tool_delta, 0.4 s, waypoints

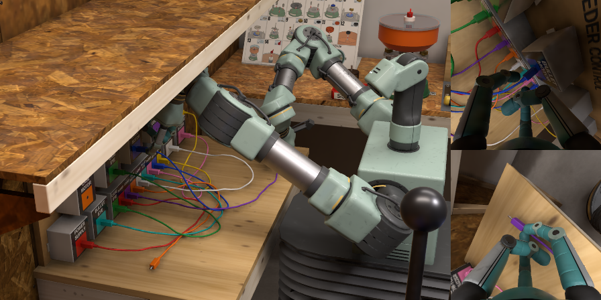R 141 830 1736, 10 81 58, -14 59 -80, 12, tips 0 28 100, 6 0 142, -7 1 143. L -196 710 1567, -44 89 14, -84 -46 28, 29, tips 0 -28 101, 16 -10 144, -17 -11 143. Base. Camera 846, 0 42 91, 100 1 0

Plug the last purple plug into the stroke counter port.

R500500499500500501497t500500500i488497492m510500496 L500500501500500500499t500500501i500500503m500501503 B500500500
